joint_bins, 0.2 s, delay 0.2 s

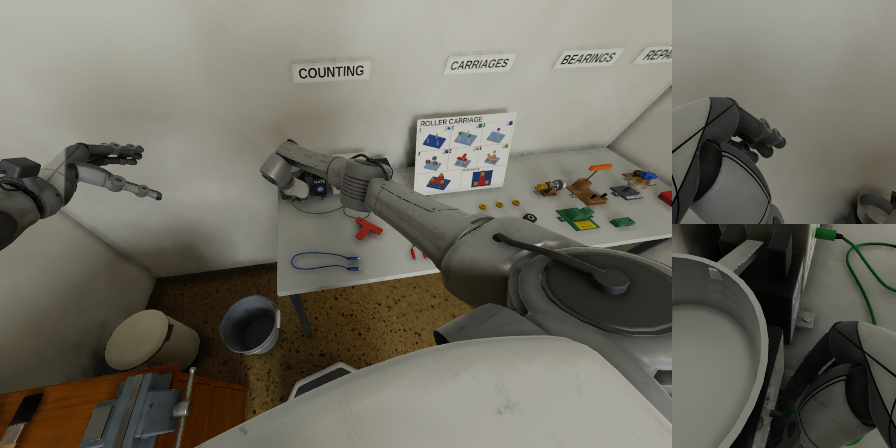R joints 68 14 -56 29 -141 74 -27, 816 -117 36, 54 23 -81, -27 -87 -42, 0, tips 18 38 121, 19 61 122, 7 49 68, -11 46 60. L joints 29 54 -3 120 -125 61 -111, 615 200 388, 36 -69 -63, -93 -27 -24, 104, tips 9 10 133, 25 -112 135, 7 -113 135, -11 -113 131. Torso joints 785. Base. Camera 123 -26 678, 58 -24 -78, -37 -93 0

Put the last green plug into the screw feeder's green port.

128 128 128 128 128 128 128 0 128 128 128 128 128 128 128 128 128 128 128 128 128 128 128 128 128 128 128 255 128 128 128 128 128 128 128 128 128 128 128 128 128 128 128 128
